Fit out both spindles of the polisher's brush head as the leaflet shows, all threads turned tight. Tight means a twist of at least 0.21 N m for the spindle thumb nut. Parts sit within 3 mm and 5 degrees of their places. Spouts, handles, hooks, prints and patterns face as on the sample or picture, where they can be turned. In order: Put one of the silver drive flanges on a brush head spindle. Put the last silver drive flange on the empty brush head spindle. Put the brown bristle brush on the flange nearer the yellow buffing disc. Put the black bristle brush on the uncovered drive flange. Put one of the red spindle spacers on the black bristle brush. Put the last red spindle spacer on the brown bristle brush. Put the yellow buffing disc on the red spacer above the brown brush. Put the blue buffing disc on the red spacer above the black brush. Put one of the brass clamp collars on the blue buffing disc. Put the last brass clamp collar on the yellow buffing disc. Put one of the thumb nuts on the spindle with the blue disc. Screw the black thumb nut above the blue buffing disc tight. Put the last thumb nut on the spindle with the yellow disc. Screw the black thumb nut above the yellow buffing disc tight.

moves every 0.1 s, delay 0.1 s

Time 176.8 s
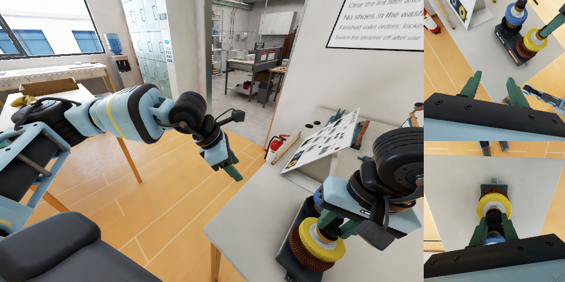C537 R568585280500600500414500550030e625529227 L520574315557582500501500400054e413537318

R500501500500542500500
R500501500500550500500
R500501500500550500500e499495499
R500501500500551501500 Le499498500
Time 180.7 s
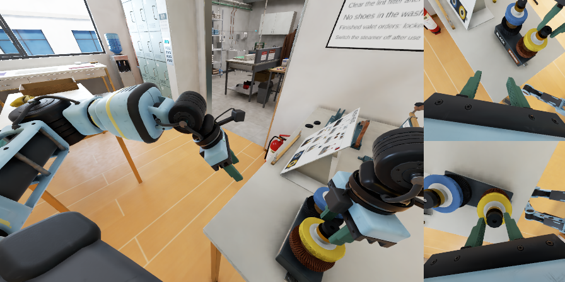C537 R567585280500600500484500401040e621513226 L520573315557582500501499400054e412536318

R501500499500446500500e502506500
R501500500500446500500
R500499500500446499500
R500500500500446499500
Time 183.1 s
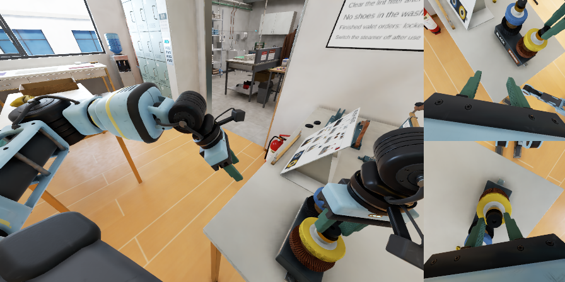C537 R568585279500600501400500505040e625530227 L520573315557582500501499400054e412536318

R500500500499485500500
hold
R500501500500500500480
hold
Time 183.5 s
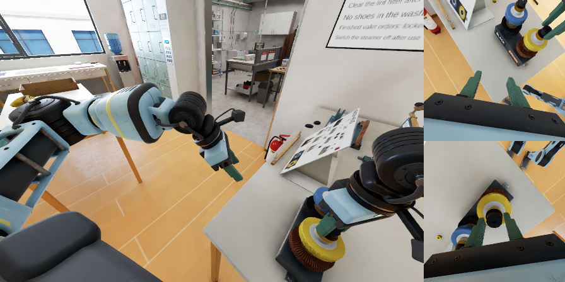C537 R568585279500600500402500482040e625530228 L520574315557582500501499400054e412536318

R500500500
hold
R500500500500502500500
R500500500500518500500
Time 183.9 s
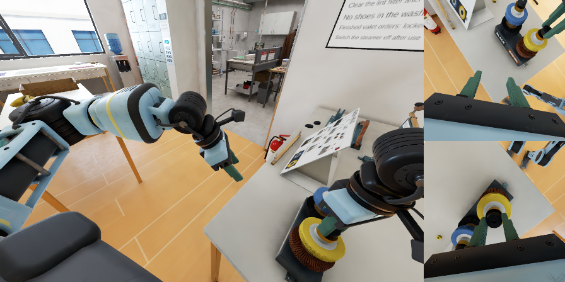C537 R568585280500600500402500483031e625530228 L520574315557582500501499400054e412536318

R500500500500539500500
R500500500500552500500e500494500
R500500500500555501500
R500500500500555501500
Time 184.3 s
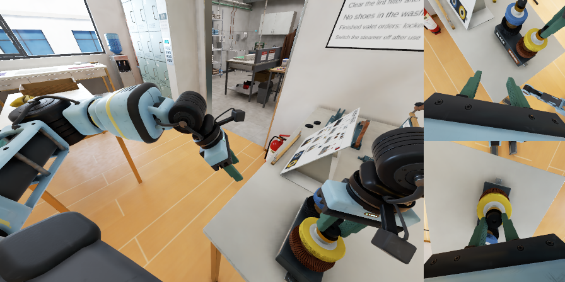C537 R567585279500600500408500540031e625529228 L520573315557582500501499400054e412536318

R500500500500555501500e499494499
R500500500501555501500
R500500500501555501500
R500500500501555501500e499496499
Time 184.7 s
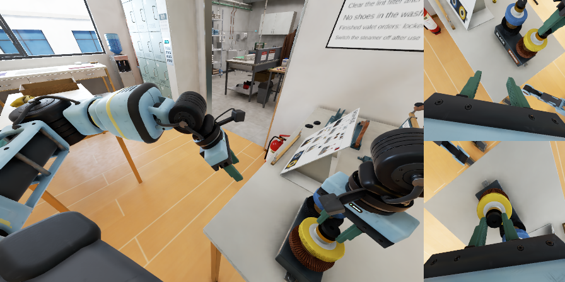C537 R568585279500600500466500594031e625527228 L520574315557582500501500400054e412536318

R499500500501555501500
R499500500501555500500e499493499
R499500501500555500500
R499500501500555501500
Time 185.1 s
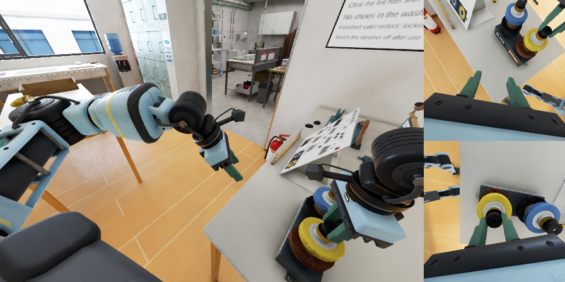C537 R568585279500600499545500589031e624525227 L520573315557582500501500400054e412536318

R500500501501555501500e499493498
R500500501501554500500
R500500501500555500500
R500500501500555501500e498493499
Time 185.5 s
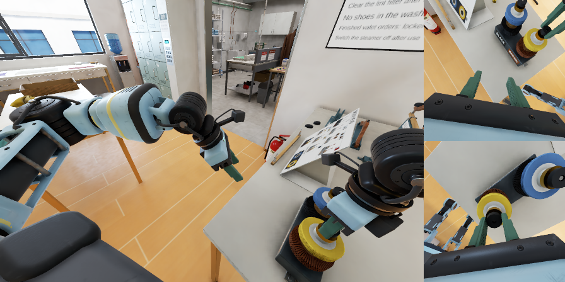C537 R568586279500600499596500529031e624523227 L520574315557582500501500400054e412536318

R500500501501555501500
R500500501501555500500
R500500501500555500500
R500500501500555501500e498491498
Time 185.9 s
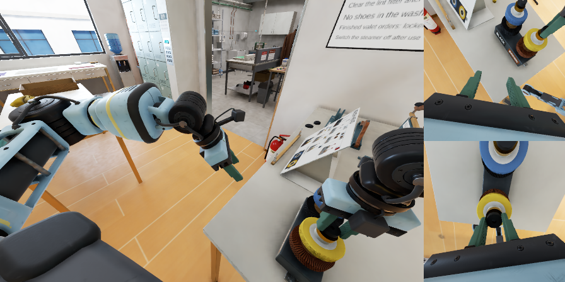C537 R567585279500600500587500450031e623520226 L520573315557582500501500400054e412536318

R500500501501555501500
R500500501501555500500
R500500501501555500500
R500500501501555500500e497489498
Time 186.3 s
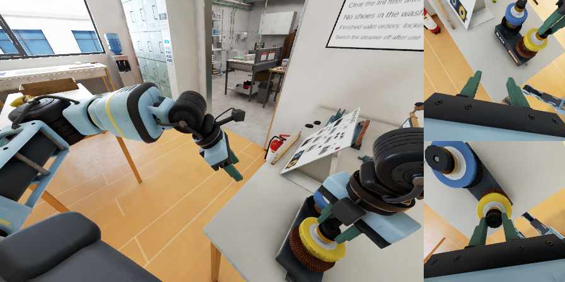C537 R567585279500600500523500403031e622516226 L520573315557582500501499400054e412536318

R500500501501553501500
R500500501501536500500
R500500501501515500500
hold
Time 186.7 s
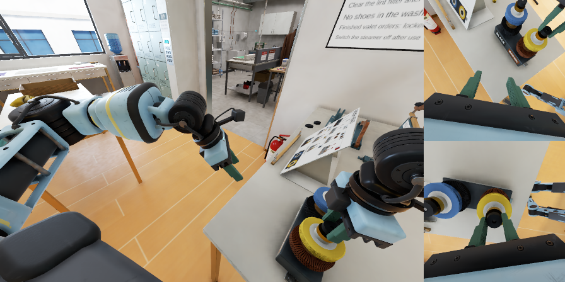C537 R567585279500600500462500408031e621513226 L520573315557582500501500400054e412536318

hold
R500500500500500500510
R500500500500500500509
hold
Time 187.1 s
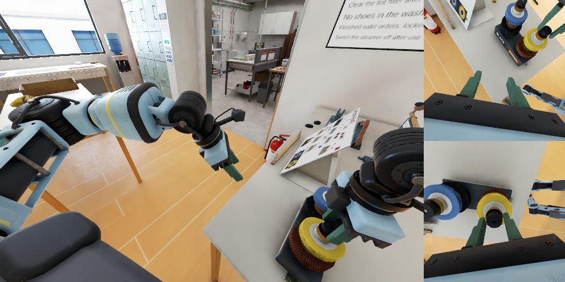C537 R567585279499600500461500408040e621513226 L520573315557582500501499400054e412536318

R500500500
R500500500501492500500
R500500500501472500500
R501500500500456499500
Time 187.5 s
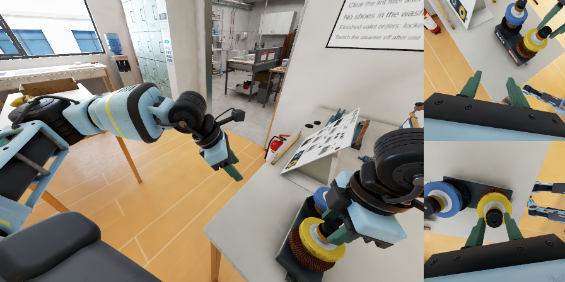C537 R567585279499600501470501405040e621513226 L520573315557582500501499400054e412536318

R501500500499450499500e502505501
R500500500500448499500
R499500500500448500500
R500500500500448500500
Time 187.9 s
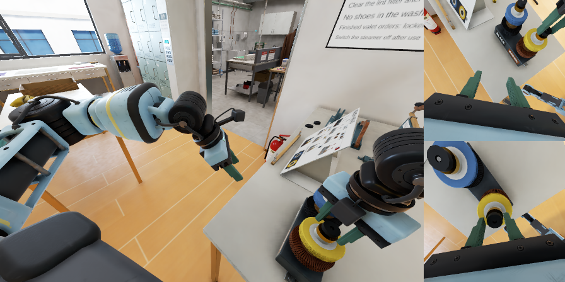C537 R567585279499600500543501410040e622516226 L520573315557582500501499400054e412536318

R500500500500448499500e501504501
R500500500500448499500
R500500500500448499500
R500501500500449500500
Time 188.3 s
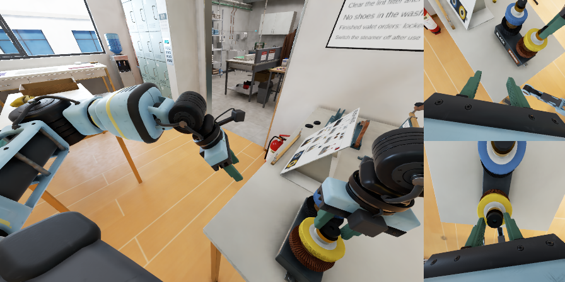C537 R568585279500600500594500465040e623519226 L520573315557582500501499400054e412536318

R500500500500449500500e502506500
R500500500500448499500
R500500500500448499500
R500500500500448500500e501504500
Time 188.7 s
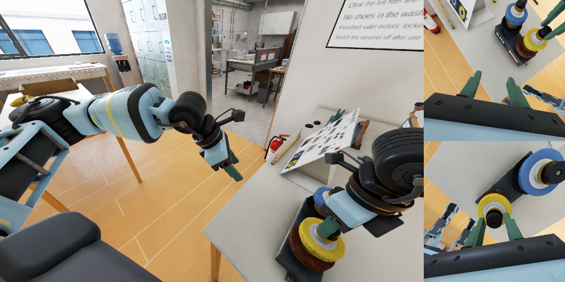C537 R567585279500600500592500540040e624522227 L520573315557582500501499400054e412536318

R501500500500449500500
R500500500500449499500
R500500500500448499500
R500500500500448499500e500503501
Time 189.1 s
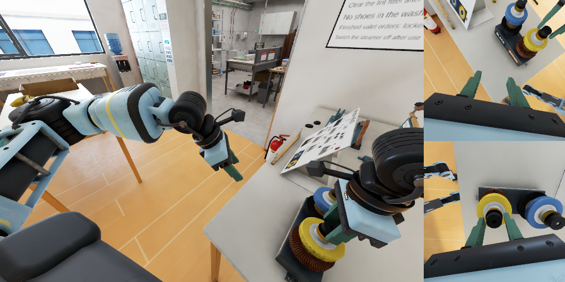C537 R567585280500600500539500592040e624525227 L520573315557582500501499400054e412536318

R500500500499448500500
R500500500499448500500
R500501500500448500500e501506500
R500500500500449499500
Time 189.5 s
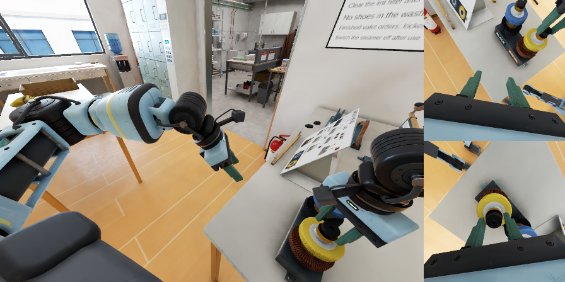C537 R568585280500600500463500593040e625527228 L520574315557582500501499400054e412536318

R500500500500449499500
R500500500500448500500e501502500
R500500500500448500500
R500499500500448499500
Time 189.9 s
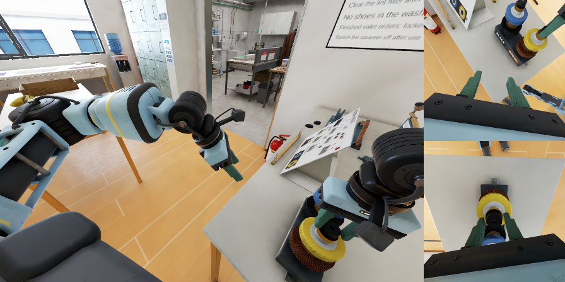C537 R568585279500600500409500542040e625529227 L520573315557582500501499400054e412536318

R500500500500448499500
R500501500500448500500e500502500
R500500500500449500500
R500500500500457499500
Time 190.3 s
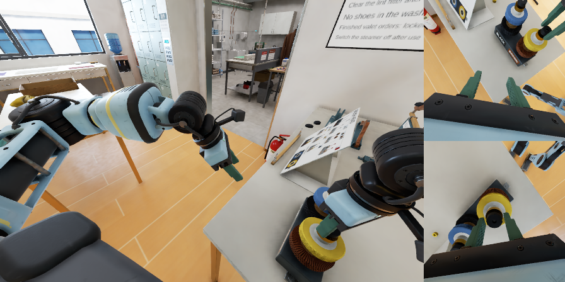C537 R568585280499600501406500467040e625531228 L520573315557582500501500400054e412536318

R500501500500476499500
R500500500500492500500
hold
R500500500500500500480
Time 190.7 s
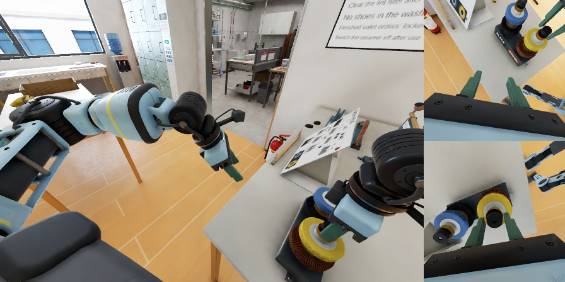C537 R568585280500600501421500439040e625532228 L520574315557582500501499400054e412536318

hold
hold
hold
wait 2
R500500501500522500500
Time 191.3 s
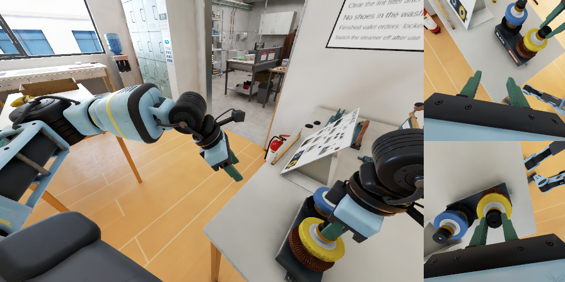C537 R568585279500600500421500439029e625532228 L520574315557582500501500400054e412536318

R500500501500543500500
R500500501500551500500e500493499
R500500500500552501500
R500500500501552501500
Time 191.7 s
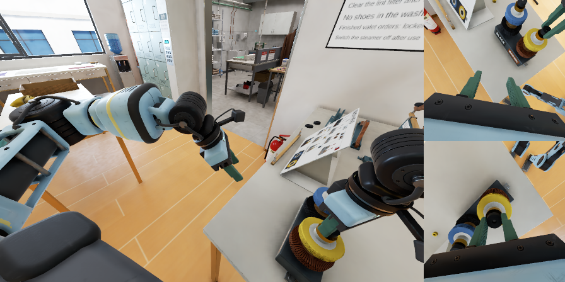C537 R568585280500600500401500484029e625531228 L520574315557582500501500400054e412536318

R500500501500552501500
R500500501500552501500e500493500
R500500501501552501500
R500500501501552501500
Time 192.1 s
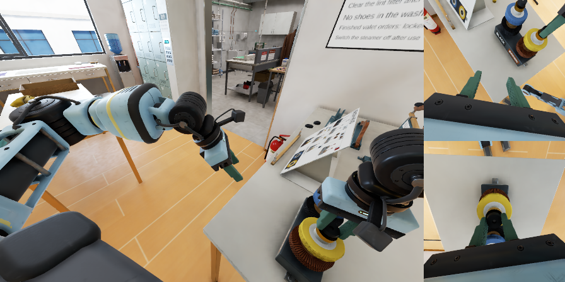C537 R568585280500600500418500558029e625529228 L520574315557582500501500400054e412536318

R500500500501552501500
R500500500501552501500e499493498
R500500501501552501500
R500500501501552501500
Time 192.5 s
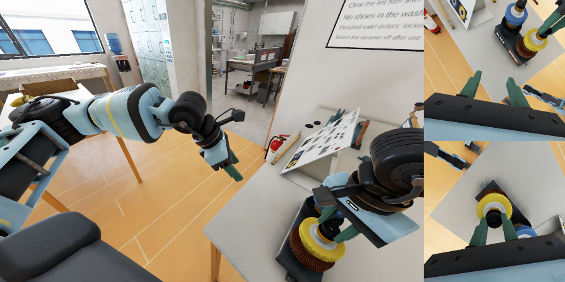C537 R568585279501600499481501598029e624527228 L520573315557582500501499400054e412536318

R500500501501552501500
R500500501501552501500e500493497
R500500501501552500500
R500500500501551500500
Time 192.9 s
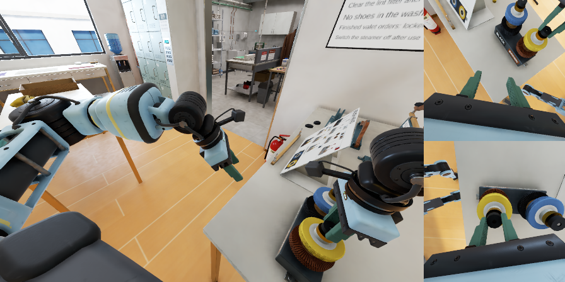C537 R567585279500600499555501583029e624524227 L520573315557582500501499400054e412536318

R500500501501552500500
R500500501501552500500e499492498
R500500501501552500500
R500500501501552500500
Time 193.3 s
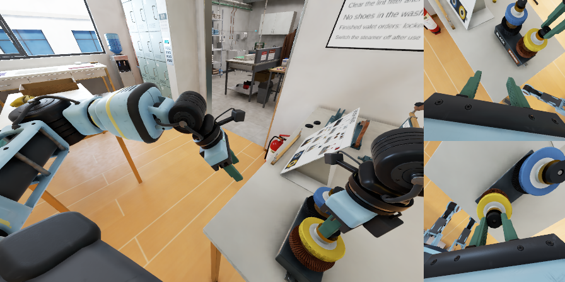C537 R567585279499600499598501522029e624522227 L520573315557582500501500400054e412536318

R500500501501552500500
R500500501501551500500e499493498
R500500501501551500500
R500500501501552500500e498491498
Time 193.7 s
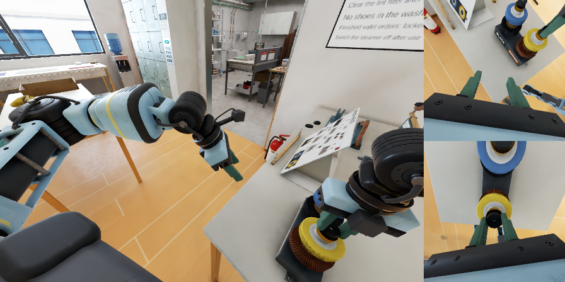C537 R567585279499600499585500448029e623520227 L520573315557582500501499400054e412536318

R500500501501552500500
R500500501501552500500
R500500501501552501500e498492498
R500500501501552501500
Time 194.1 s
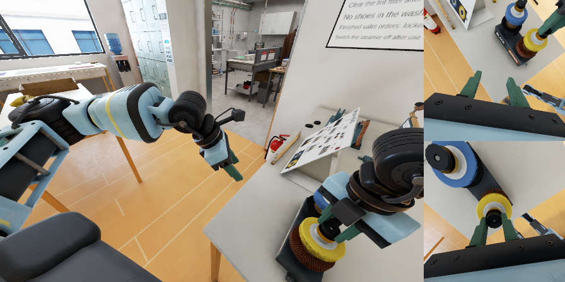C537 R567585279500600500525500403029e622516226 L520573315557582500501499400054e412536318

R500500501501548500500
R500500501501530500500
R500500501501511500500
hold
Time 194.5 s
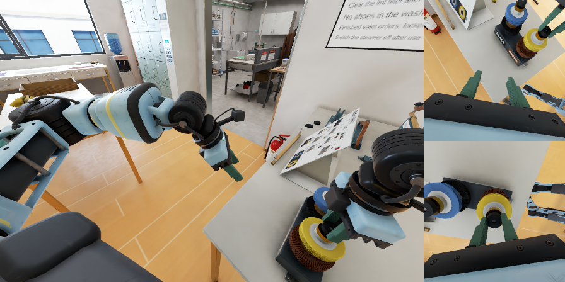C537 R567585279500600500463499407029e621514226 L520573315557582500501499400054e412536318

hold
R500500501501500500511
hold
hold
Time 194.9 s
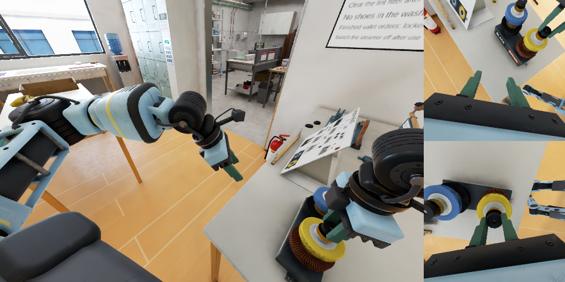C537 R568585280500600500461500408036e621514226 L520573315557582500501499400054e412536318

hold
R500500499500496500500
R500500499500478500500
R500500500500458500500e502505500
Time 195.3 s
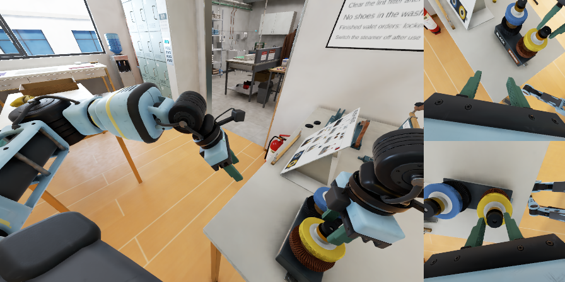C537 R568585279500600500466500406040e621514226 L520573315557582500501499400054e412536318

R500500500500447500500
R500500500500446499500
R500500500500446499500e502506501
R500500500500446499500
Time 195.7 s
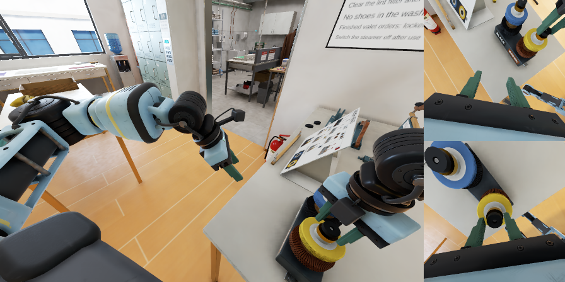C537 R567585279499600500531500405040e622517226 L520573315557582500501499400054e412536318

R500500500500446500500
R500500500500445500500e502506500
R500500500500445499500
R500500500500446499500
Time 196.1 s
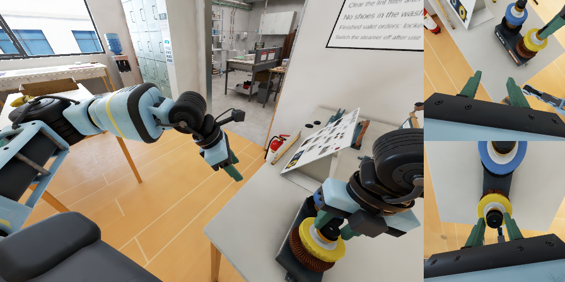C537 R568585279499600500594501466040e623520226 L520573315557582500501499400054e412536318

R500501500500446500500
R500500500500446500500e501506501
R500500500500446499500
R500500500500446499500e500502501
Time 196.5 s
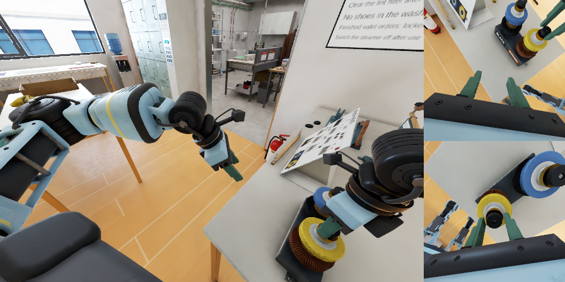C537 R567585280500600500590500544040e624523227 L520574315557582500501500400054e412536318

R500501500500446499500
R500500500500446500500
R500500500499445500500
R501500500500445499500e501504500
